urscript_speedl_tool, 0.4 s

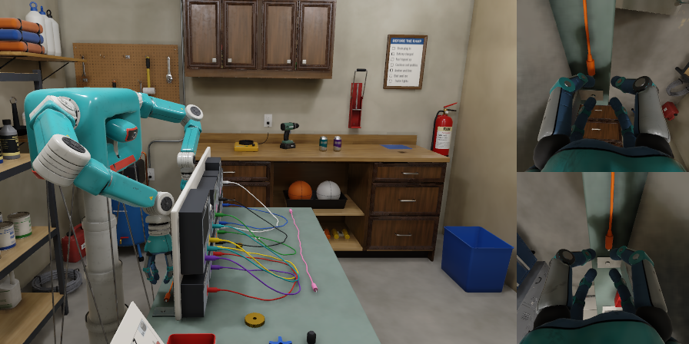R -269 556 983, 5 98 -21, 73 -18 -65, 32, tips 0 -23 123, 22 0 124, 0 23 123, -22 0 123. L -304 560 1681, 4 98 19, -68 17 -72, 35, tips 0 25 123, 24 0 123, 0 -24 123, -24 0 123. Base. Camera 626, 0 24 97, 100 -2 0

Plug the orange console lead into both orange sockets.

speedl(in_tool([-0.001, 0.006, 0.011, -0.01, 0.00, 0.01]), a=5) # right
rq_move(189) # right
set_thumb([0.000, 0.000, 0.000]) # right
set_index([0.000, 0.000, 0.000]) # right
set_middle([0.000, 0.000, 0.000]) # right
set_ring([0.000, 0.000, 0.000]) # right
speedl(in_tool([0.000, -0.004, 0.009, 0.00, 0.00, 0.00]), a=5) # left
rq_move(185) # left
set_thumb([0.000, 0.000, 0.000]) # left
set_index([0.000, 0.000, 0.000]) # left
set_middle([0.000, 0.000, 0.000]) # left
set_ring([0.000, 0.000, 0.000]) # left
set_base([0.000, 0.000, 0.000])
